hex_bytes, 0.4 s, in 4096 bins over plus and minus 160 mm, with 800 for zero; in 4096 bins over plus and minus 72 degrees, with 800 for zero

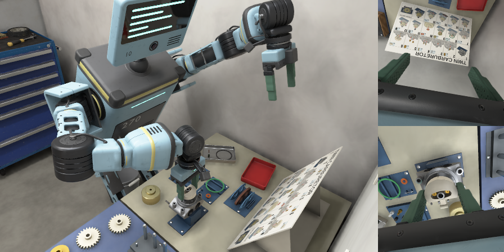R 18 698 630, 1 100 -2, -67 0 -74, 56. L 283 360 719, 24 95 -22, 67 0 74, 110. Base. Camera 833, 2 57 82, 100 -3 0

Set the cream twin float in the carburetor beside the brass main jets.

7F87F08388268058008B0800800800800800800000800800800
